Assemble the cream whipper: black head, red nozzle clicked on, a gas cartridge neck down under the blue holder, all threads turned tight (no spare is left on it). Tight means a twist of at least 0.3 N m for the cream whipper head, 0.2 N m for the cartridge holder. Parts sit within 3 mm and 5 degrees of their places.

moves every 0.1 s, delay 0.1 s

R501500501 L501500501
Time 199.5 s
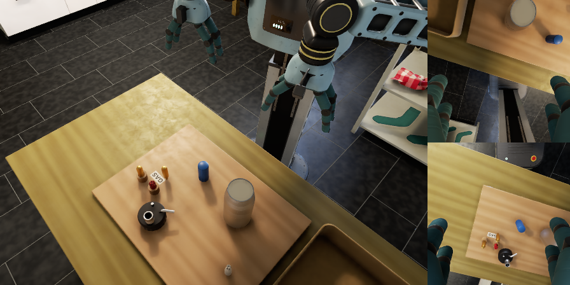C552 R489607413500600500589500454112t519434631i519566631m481566631r481434631e462548485 L547610360499600500411499546112t519566631i519434631m481434631r481566631e622568365

B500504503
B500516510
B500531520
B500544529
B499552536
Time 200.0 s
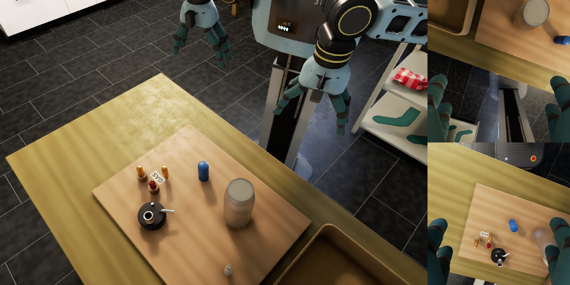C552 R497608407501600500590499457112t519434631i519566631m481566631r481434631e468548479 L557610356500600500410500543112t519566631i519434631m481434631r481566631e631568363

B499556538
B499554536
B499547531
B499535524
B500520514
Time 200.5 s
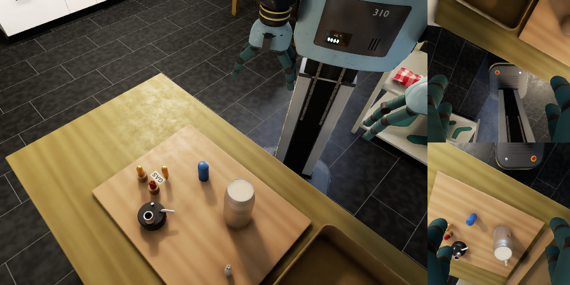C552 R534607385500600500595501469112t519434631i519566631m481566631r481434631e492548454 L599610342499600500405499531112t519566631i519434631m481434631r481566631e668568360

hold
hold
hold
hold
hold
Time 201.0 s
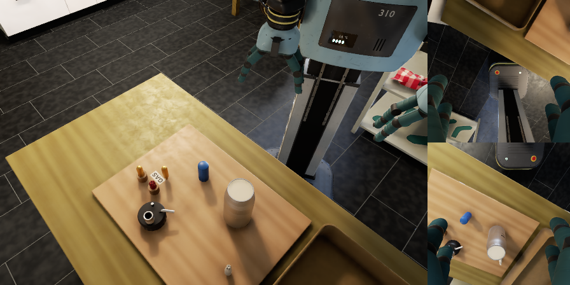C552 R535608384500600500596500470112t519434631i519566631m481566631r481434631e497548450 L601610342500600500405500530112t519566631i519434631m481434631r481566631e675568360

hold
hold
hold
hold
R500501502 L500501501
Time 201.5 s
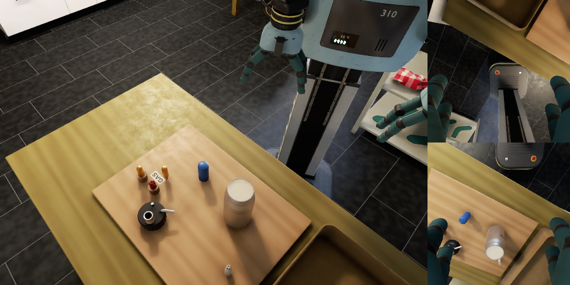C552 R536607383500600500596500471112t519434631i519566631m481566631r481434631e497548449 L603610341499600500404499530112t519566631i519434631m481434631r481566631e676568360

R501507501e500508499 L501507501e499508500
R502516501e500517499 L502516501e499517500
R501526501e500525498 L501526501e499526499
R500532501e500528498 L501532501e500530499
R500533501e500528498 L500533501e500531499
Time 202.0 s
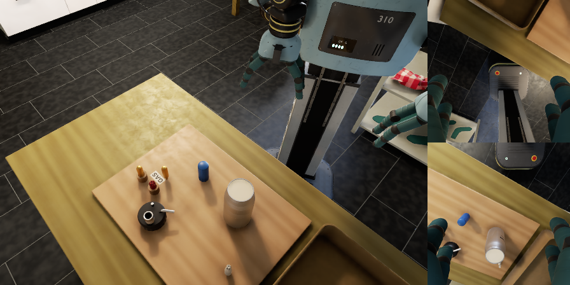C552 R536613384500600500596500471112t519434631i519566631m481566631r481434631e497552449 L603615341499600500404499530112t519566631i519434631m481434631r481566631e676572360

R500530501e500528499 L501530501e500529499
R501525501e501527499 L501525501e499527500
R501518501e501524500 L501518501e498523501
hold
hold
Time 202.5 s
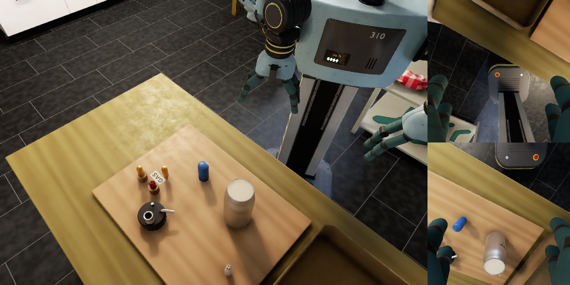C552 R536623383500600500596500470112t519434631i519566631m481566631r481434631e497563449 L602626341499600500404499530112t519566631i519434631m481434631r481566631e676583360

hold
hold
hold
Re508491502
Re516483506
Re524475509
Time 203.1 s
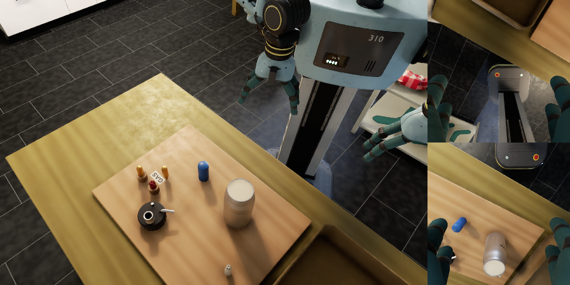C552 R536624383500600500596500471112t519434631i519566631m481566631r481434631e497564450 L602627341499600500404499530112t519566631i519434631m481434631r481566631e675585360

R499500502500499500500t500505500i500495500m500495500r500505500e522479509 L500500502500501501500t500497501i500505502m500505502r500495502
R494502505500497500500e509491508 L496503502500502502500t500487504i500520505m500520505r500480505
R485507509499493501500t500505500e490509510 L489508502499504506500t500495501i500507502m500507502r500493502
R472514514499487501500t500504500i500496500m500496500r500504500e474524515 L479514502497508511500t500486503i500523503m500523503r500477503
R460521520499480501500t500508502i500487503m500487503r500513503e466536523 L471520503496513517500t500501499i500499499m500499499r500501499
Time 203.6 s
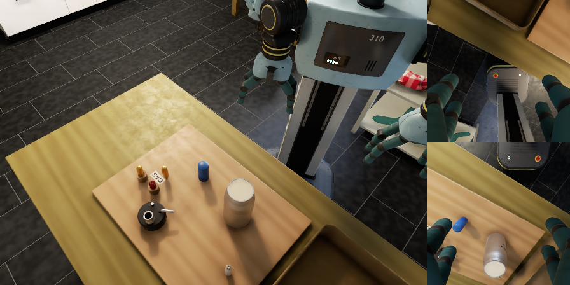C552 R534626385500600500597500475105t519440631i519561631m481561631r481439631e502559453 L601628341496600500405496532096t519558633i519445635m481446635r481555634e675586360

R451527525499473502500t500501500i500498500m500498500r500502500e462547530 L466524503493518523500t500507497i500489496m500489496r500511496
R446530528499466503500t500509501i500486502m500486502r500514502 L465526504491521527500
R444532528499461504500t500498499i500504498m500504498r500496498e465566537 L466526503489522529500
R445531525499458505500e470573534 L468524503488521529500
R448530518499458505500e477575526 L471522503487519527500
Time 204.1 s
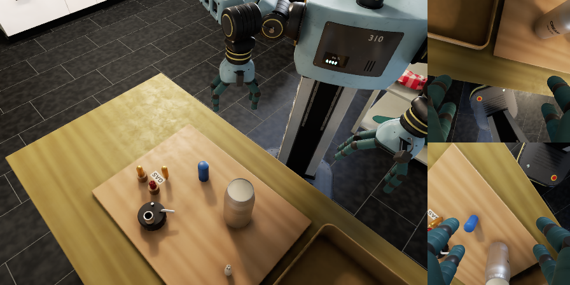C552 R513636394499600497599502515091t519446632i519553633m481553633r481447633e488578466 L586637342465593494421474556108t519563631i519438631m481438631r481562631e680594358

R451529512500458505500e487559519 L474520503486517525500
R452530502500456506500e495535512 L475520503485517525500
R450531494500453507500e498519507 L474521503483517527500
R449530482500451508500e494531492 L473523503480517528500
R450528472501450508500e491561476 L471524503478516529500
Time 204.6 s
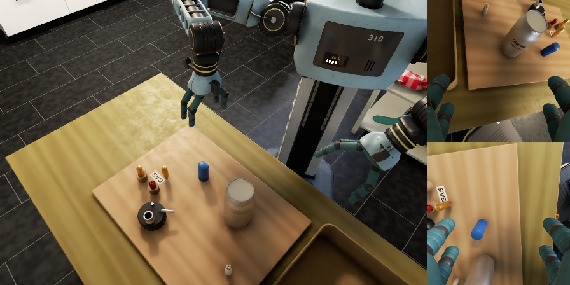C552 R493648396496600494573507568099t519443631i519558631m481558631r481442631e482599474 L574645342434574490448465578110t519563631i519437631m481437631r481563631e686605358

R454526461501449508500e493581457 L469525503476515529500
R460525453502449508500 L467526503476513528500
R467522446502450509500 L466527504475512528500
R472519440502450509500 L464528505474510528500
R475517437502451510500 L464528506475508526500e478585520
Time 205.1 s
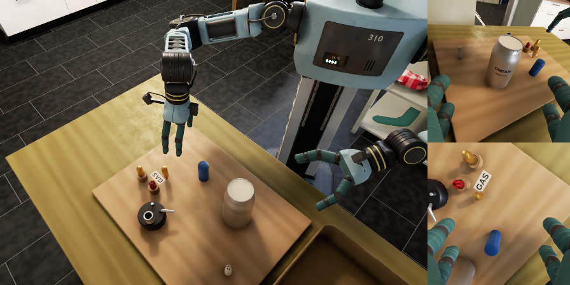C552 R477657381493599491519510598099t519443631i519558631m481558631r481442631e480625459 L562654342411544486473476593110t519563631i519437631m481437631r481563631e686620359

R475516435502452510500 L466528505478505523500e473583526
R474516435502455510500 L472524503483503518500e475566526
R473515436502458509500 L480518502488501512500e479546521
R475514439501464508500 L489511501493500507500e486527514
R477513443501470507500 Le493514507
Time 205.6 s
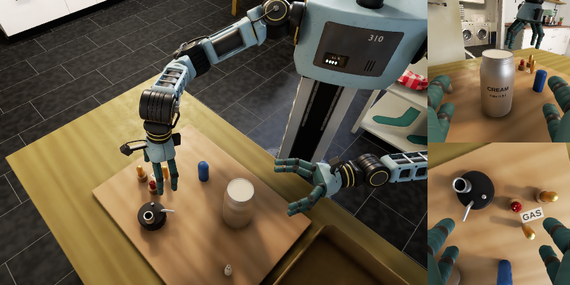C552 R465665353489599489452504588099t519443631i519558631m481558631r481442631e486631434 L548663344402512486486499599110t519563631i519437631m481437631r481563631e677647366

R482510454500478506500e521481453 L499502501499499502500
R487507467500485505500e518483464
R491503482
R495500492499496503500 L501499501
R498499498
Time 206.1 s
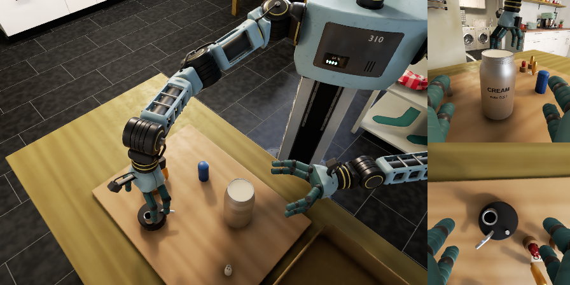C552 R459669338487598487431500573099t519443631i519558631m481558631r481442631e494626417 L547664344402510485485500599110t519563631i519437631m481437631r481563631e676652369

hold
hold
R501499501500500500500
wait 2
R502499501 L502498501
hold
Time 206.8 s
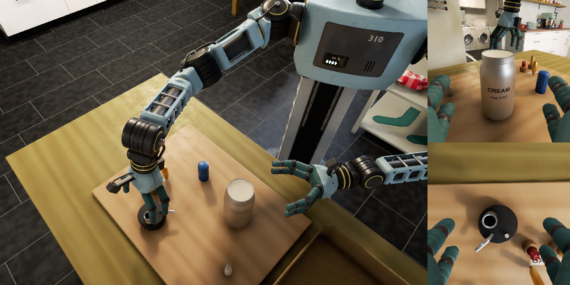C552 R458669337486598486430500572099t519443631i519558631m481558631r481442631e494625416 L547664344402510485485500599110t519563631i519437631m481437631r481563631e676652369

hold
hold
hold
R502504501t500504500i500495500m500495500r500505500 L496502501t500498501i500502501m500502501r500498501
R502509501 L490505500t500489503i500517504m500517504r500483504
R502519501t500504500i500495500m500495500r500505500 L481510498t500495500i500505500m500505500r500495500
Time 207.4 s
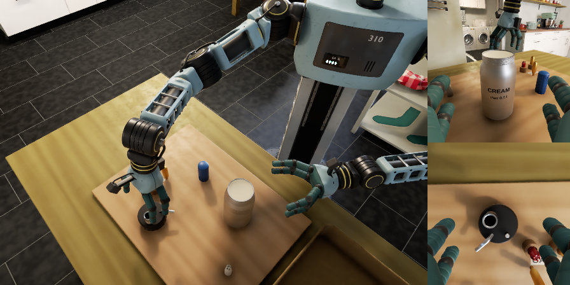C552 R458669337486598486430500572099t519443631i519558631m481558631r481442631e494625416 L547664344402510485485500599110t519563631i519437631m481437631r481563631e676652369

R502526501t500504500i500495500m500495500r500505500 L473514496t500489502i500518503m500518503r500482503
R502533502t500504500i500493501m500493501r500507501 L468517495t500502499i500496498m500496498r500504498
R502536502t500516500i500475500m500475500r500525500 L465519495t500490501i500515501m500515501r500485501
R501536502t500505501i500491501m500491501r500509501 L464519495t500505498i500491497m500491497r500509497
R501535502t500497499i500506499m500506499r500494499 L464519496r500508498
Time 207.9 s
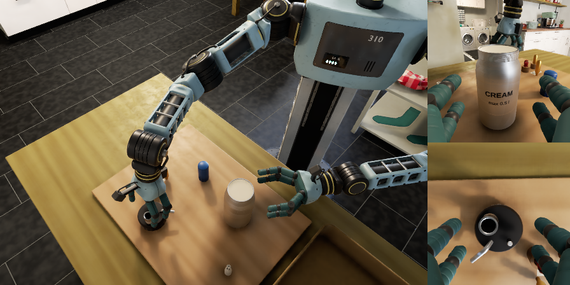C552 R459679337486598486430500572075t519453632i519544632m481544632r481456632e495629416 L537670342402510485485500599086t519553633i519450633m481450633r481550633e665653368

R501529501t500492499 L465519495
R502522501 L466519496i500495499m500495499
R502512501 L472516496
L479512497
L488507499
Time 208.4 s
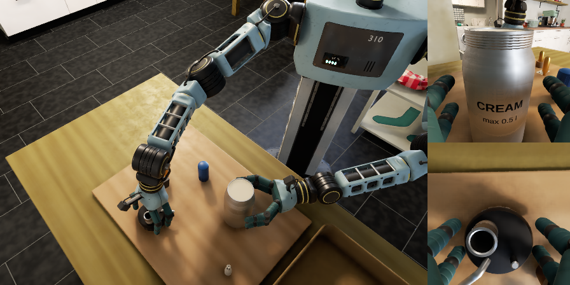C552 R459691337486598486430500572083t519450631i519549631m481549631r481451631e497633416 L522678340402510485485500599099t519558631i519442631m481442631r481557632e648652368

hold
hold
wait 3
L501499501
R502498501
R503497502
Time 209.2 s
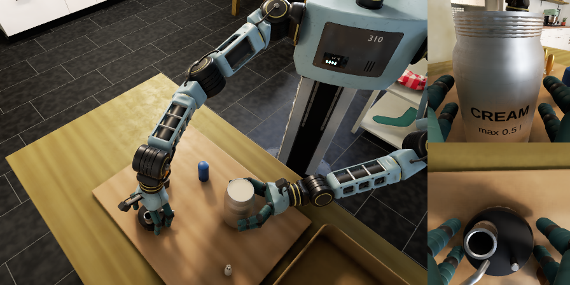C552 R459691338486598486430500572084t519450631i519550631m481550631r481450631e497633416 L519680339402510485485500599100t519558631i519442631m481442631r481557632e643651368

hold
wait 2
R502499501
hold
hold
Rt500506500i500494500m500494500r500506500 Lt500495500i500505500m500505500r500496500
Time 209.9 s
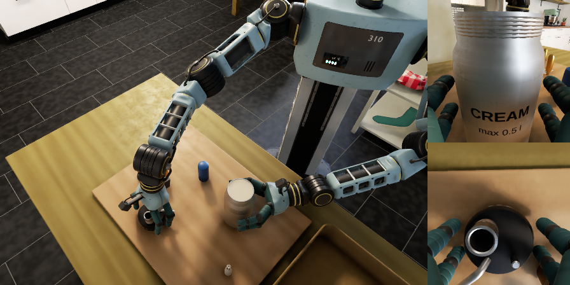C552 R459691338486598486430500572084t519450631i519550631m481550631r481450631e496633416 L519680339402510485485500599100t519558631i519442631m481442631r481557632e643651368

L501499500
Rt500506500 Lt500495500
Rt500505500i500495500m500495500r500505500 Lt500495500i500504500m500504500r500496500
Rt500505500i500494500m500494500r500506500 Lt500495500i500504500m500504500
Rt500505500 L502499501t500495500i500504500m500504500r500496500
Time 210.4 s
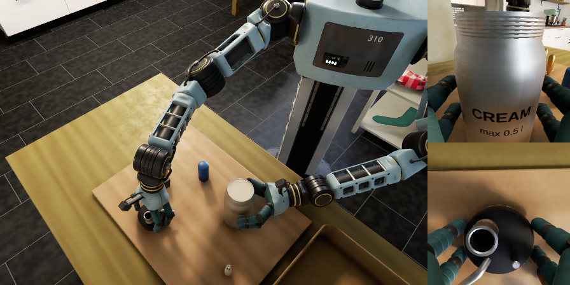C552 R459691338486598486430500572069t519458631i519543631m481543631r481457631e496633416 L519680339402510485485500599087t519551631i519448631m481448631r481553632e643651368

Rt500500501i500499500m500499500r500505500 Lt500495500i500504500m500504500r500496500
Rt500510499i500484499m500484499r500515499 Lt500495500i500504500m500504500
Rt500521496i500468494m500468494r500531494 Lt500499500i500504500m500504500r500496500
Rt500530493i500455487m500456487r500543487 Li500505500m500505500r500496500
Lt500501500i500505500m500505500
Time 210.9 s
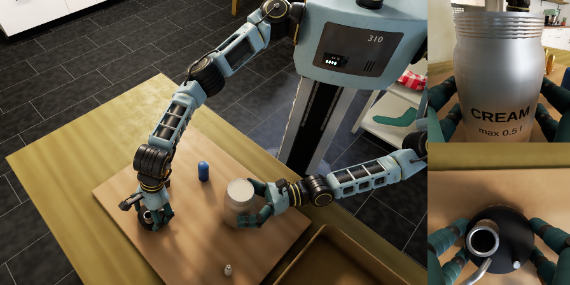C552 R459691338486598486430500572064t519461631i519541631m481540631r481461631e496633416 L519680339402510485485500599077t519546631i519453631m481453631r481547631e643651368

Rm500457487 Li500505500m500499500r500496500
Rt499527494 Lt500489500i500514500m500515500r500485500
R502498501 Lt500477498i500530496m500531496r500469496
R502492501500501500500 Lt500469495i500544489m500545489r500456490
R504484501500504499500
R511471501499515497500
R519461502499527494500 Li500544489
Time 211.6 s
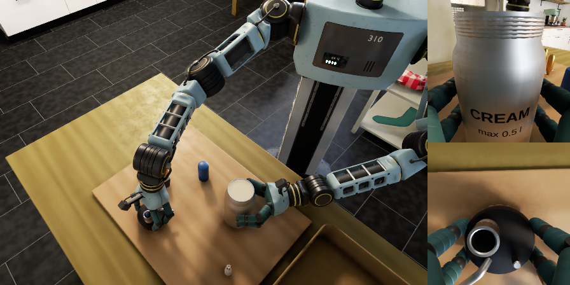C552 R459689338486598487431500573063t519461630i519541631m481540631r481462631e496632416 L519680339402510485485500599070t519543631i519456631m481456631r481544631e643651368

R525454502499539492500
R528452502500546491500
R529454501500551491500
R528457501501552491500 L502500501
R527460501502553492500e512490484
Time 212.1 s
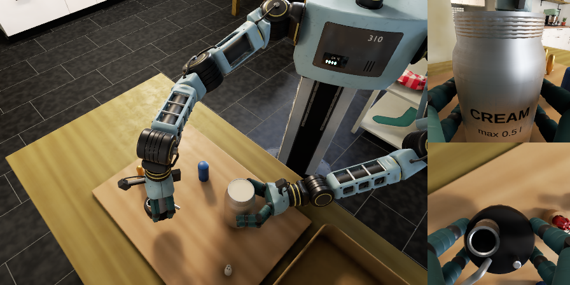C552 R466675338489599491467505594063t519461630i519541631m481540631r481462631e495629416 L519680339402510485485500599070t519543631i519456631m481456631r481544631e643651368

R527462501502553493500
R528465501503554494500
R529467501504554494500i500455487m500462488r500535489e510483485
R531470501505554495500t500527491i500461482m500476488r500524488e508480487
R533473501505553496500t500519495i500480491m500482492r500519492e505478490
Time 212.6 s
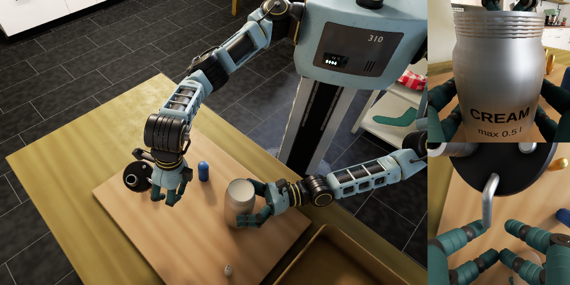C552 R478659338496600499545503589006t518485626i519507623m481506623r481494623e499625410 L519680339402510485485500599070t519543631i519456631m481456631r481544631e643651368

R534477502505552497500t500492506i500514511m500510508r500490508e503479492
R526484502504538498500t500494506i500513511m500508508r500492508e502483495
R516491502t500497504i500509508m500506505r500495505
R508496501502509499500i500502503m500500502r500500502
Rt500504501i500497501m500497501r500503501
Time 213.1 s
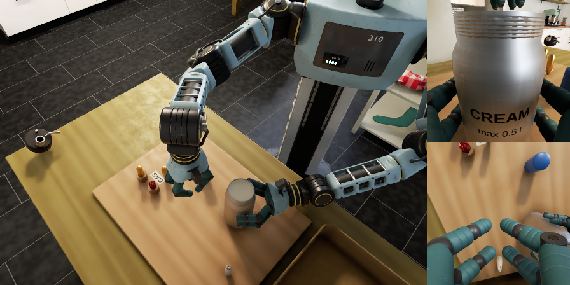C552 R489651339501600505587497548010t518485631i519510630m481512630r481488630e499618408 L519680339402510485485500599070t519543631i519456631m481456631r481544631e643651368

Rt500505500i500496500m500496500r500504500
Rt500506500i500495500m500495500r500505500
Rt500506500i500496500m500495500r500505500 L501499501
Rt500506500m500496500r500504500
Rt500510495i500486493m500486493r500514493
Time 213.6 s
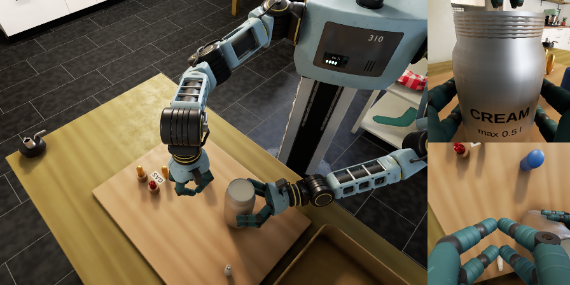C552 R489651338502600507589495546000t518492632i519506631m481507631r481493631e500617408 L519680339402510485485500599070t519543631i519456631m481456631r481544631e643650368

Rt500519489i500471482m500472483r500528483
Rt500525483i500463471m500463472r500537472
Rt500523484i500464472m500465473r500535473 Lt500475496i500540491m500540491r500462492
R500499503t500513491i500475482m500475483r500525483 Lt500488500i500519499m500519499r500482499
R497500506500499500500t500482503i500509501m500510501r500490501 Lt500501500i500499500m500499500r500501500
R491501513499496500500t500454504i500547503m500547503r500453503e488499511 Lt500503500i500497500m500497500r500503500
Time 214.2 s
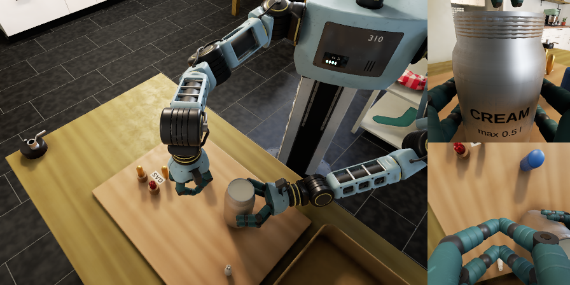C552 R489651338502600507589495546000t518495630i519505631m481505631r481496631e500617408 L519680339402510485485500599071t519543631i519456631m481456631r481544631e643651368

R485502520499493500500t500449501i500557501m500555500r500444500e481497520 Lt500504500i500496500m500496500r500504500
R477503529499489500500t501463497i500545498m500544498r500456498e475497530 Lt500513500i500488500m500488500r500512500
R471504536499484500500m500521496e472495537 Lt500516500i500486500m500486500r500515500
R467506542499480499500t500495499i500508498e472497543 L506497502t500511500m500490500r500511500
R464506544499476499500t500499500m500502499r500498499 L512495503t500503500i500495499r500505499
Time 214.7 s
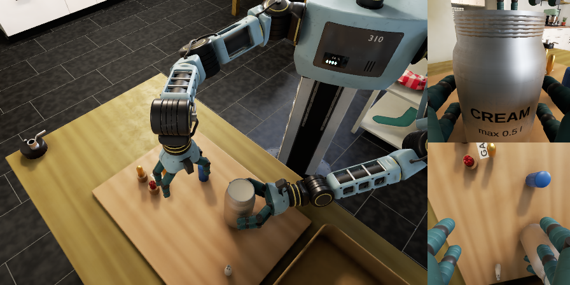C552 R482652346501600505583496555100t519441631i519557632m481557632r481443632e492617417 L519680339402510485485500599096t519557631i519445632m481444632r481556632e643651368

R464506545499474499500t500501500 L525491504
R464506545498472499500i500499500 L537486505
R464506545498472499500i500499500m500499500 L546478507
R464505545498471500500 L549471508
R463505545498472500500t500501500r500501500 L546462508
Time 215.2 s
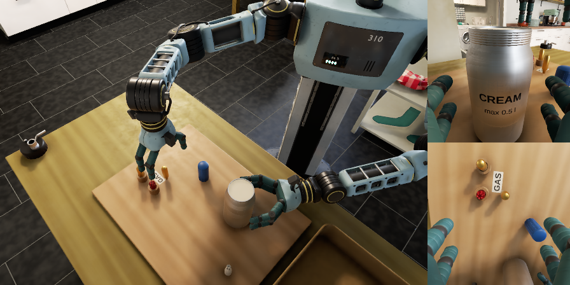C552 R467655363501600503559497581102t519441631i519559631m481559631r481441631e483617435 L528676340402511484484500599104t519560631i519440631m481440631r481560631e655653368

R463506545498472500500 L541455507
R463506545499474500500 L534449506
R463506544499476501500 L529445505
R466505541499479501500 L524443504
R470504536499483501500 L521443504
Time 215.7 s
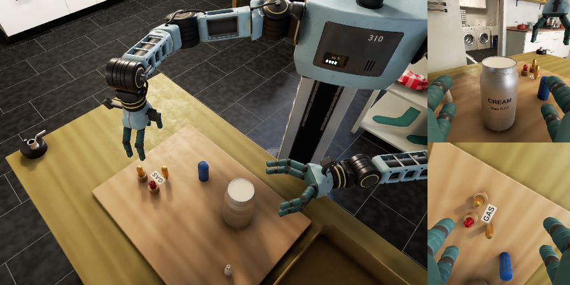C552 R452657380501600501526499597100t519442631i519558632m481558631r481442631e479615451 L544659343402511484484500599104t519560631i519440631m481440631r481560631e673651367

R477503528499488501500 L517451504
R484502520500493501500 L512462503
R491501513 L508476502
L504487501
R500499503500499500500
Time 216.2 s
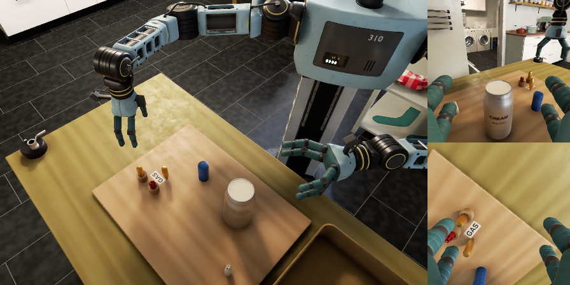C552 R443659391500600500509500600100t519442631i519558632m481558631r481442631e479614458 L550642344402510485485500599104t519560631i519440631m481440631r481560631e679645365

hold
hold
hold
hold
B497497501
B493493503
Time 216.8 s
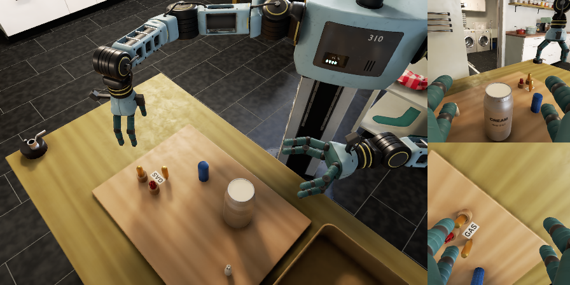C552 R443659392500600500508500600100t519442631i519558632m481558631r481442631e479614459 L550640344402510485485500599104t519560631i519440631m481440631r481560631e679644365

B489489505
R500499503 B485485507
B480481509
B476477511
B472474512
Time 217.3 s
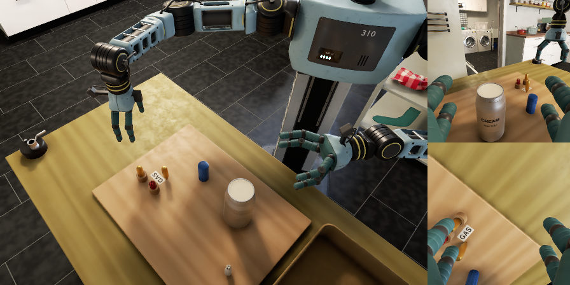C552 R440659396500600500506500600100t519442631i519558632m481558631r481442631e475614464 L548640350402510483483500599104t519560631i519440631m481440631r481560631e677644374

B469470514
B465466516
B462462518
B459460519
B457457520
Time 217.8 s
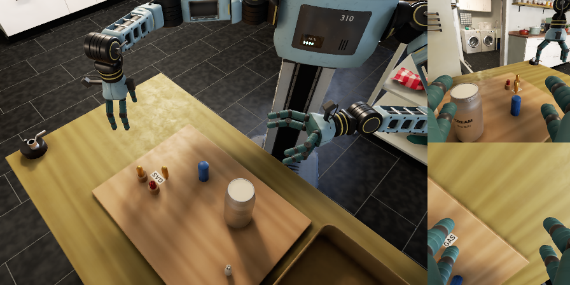C552 R432659408500600500501500600100t519442631i519558632m481558631r481442631e463614478 L543640368403510478478500597104t519560631i519440631m481440631r481560631e670644399

B454455520
B452453522
B450451523
B449449524
B447447524
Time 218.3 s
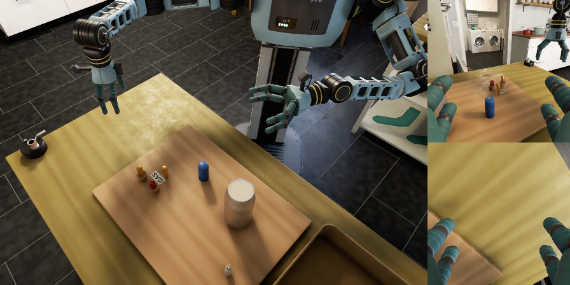C552 R420659425500600500493500600100t519442631i519558632m481558631r481442631e446614496 L534640393405510470470500595104t519560631i519440631m481440631r481560631e658644434

B447447524
B446446524
B446446525
B446446525
B447447524
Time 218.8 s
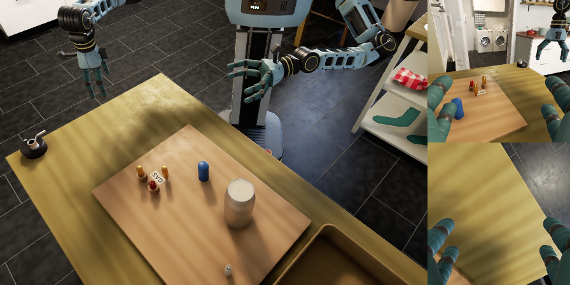C552 R404659442500600500484500599100t519442631i519558632m481558631r481442631e423614516 L520640422408510462462500592104t519560631i519440631m481440631r481560631e640644473

B447448524
B448449524
B450451523
B452453522
B454455521
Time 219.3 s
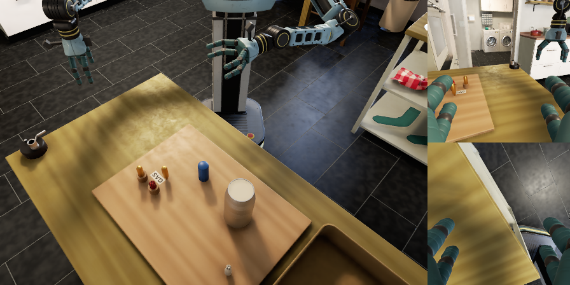C552 R387659459500600500476500597100t519442631i519558632m481558631r481442631e400614534 L505640448412510454454500589104t519560631i519440631m481440631r481560631e620644510

B456457520
B459459519
B462462517
B465466516
B469470514
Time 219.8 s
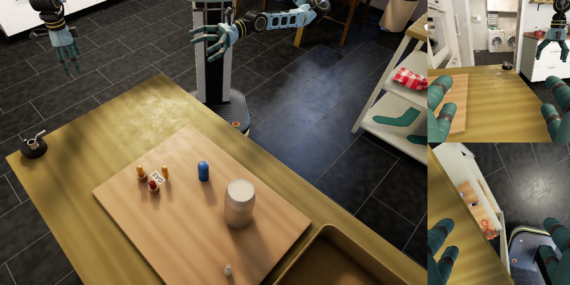C552 R374659470500600500469500595100t519442631i519558632m481558631r481442631e380614546 L492640467415510448448500585104t519560631i519440631m481440631r481560631e601644538

B472473513
B476477511
B480481509
B485485507
B488489505
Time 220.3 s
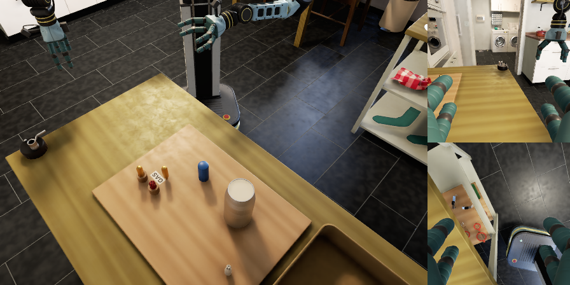C552 R363659477500600500464500593100t519442631i519558632m481558631r481442631e367614553 L481640481418510444443500582104t519560631i519440631m481440631r481560631e588644555

B493493503
B497497501
hold
hold
B500498502
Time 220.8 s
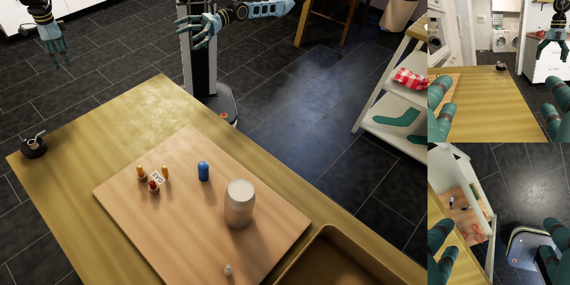C552 R361659479500600500464500593100t519442631i519558632m481558631r481442631e364614555 L478640483418510443443500582104t519560631i519440631m481440631r481560631e585644559

B500492506
B501483512
B502474518
B503465524
B503458529
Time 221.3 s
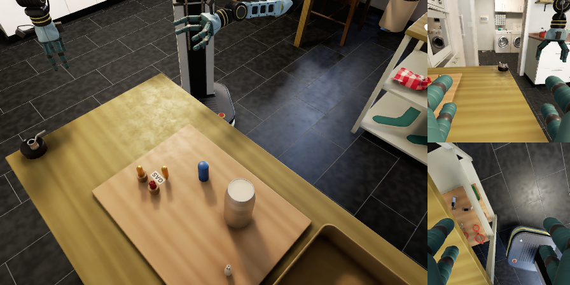C552 R360658474500600500461500592100t519442631i519558632m481558631r481442631e360614550 L477640482420510440440500580104t519560631i519440631m481440631r481560631e580644561

B504452534
B504447538
B505442542
B505439544
B506437545
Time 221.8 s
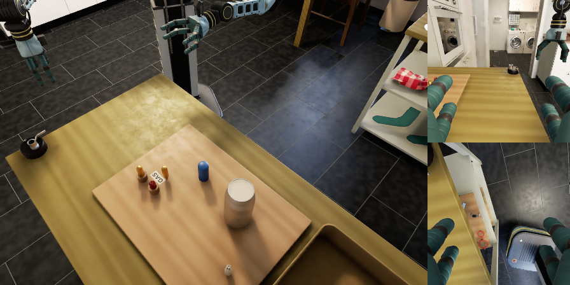C552 R353659452500600500449500586100t519442631i519558632m481558631r481442631e343614528 L468640476429510431430500572104t519560631i519440631m481440631r481560631e561644567

B506436545
B506437544
B505440543
B505444541
B505448538
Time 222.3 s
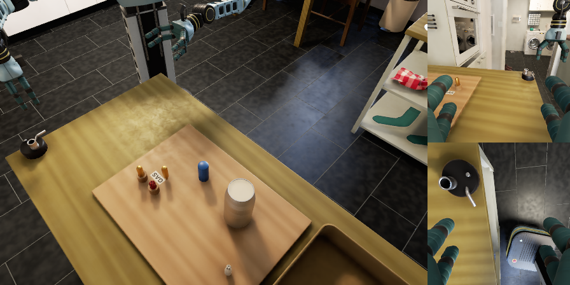C552 R348659426500600500437500578100t519442631i519558632m481558631r481442631e327614497 L459640466440510421421500561104t519560631i519440631m481440631r481560631e535644571

B504453533
B503460528
B502468523
B501476517
B501485511
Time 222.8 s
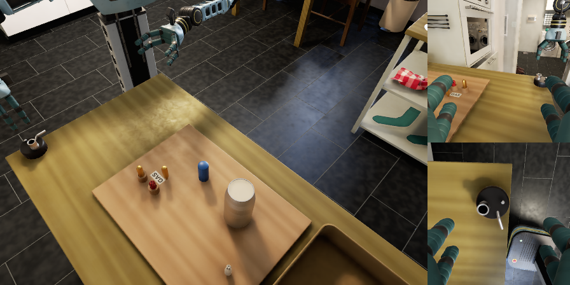C552 R348659403500600500427500569100t519442631i519558632m481558631r481442631e318614474 L452640457451510414413500550104t519560631i519440631m481440631r481560631e517644572

hold
hold
hold
hold
hold
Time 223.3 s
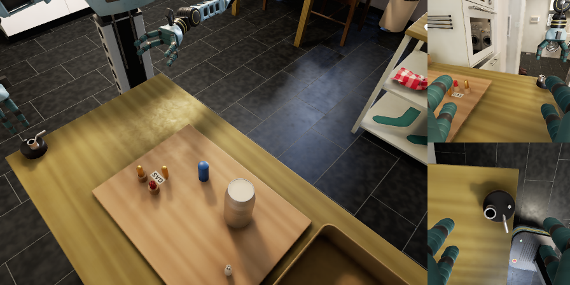C552 R349659400500600500426500567100t519442631i519558632m481558631r481442631e317614470 L452640456452510413412500548104t519560631i519440631m481440631r481560631e514644571

hold
hold
hold
hold
hold
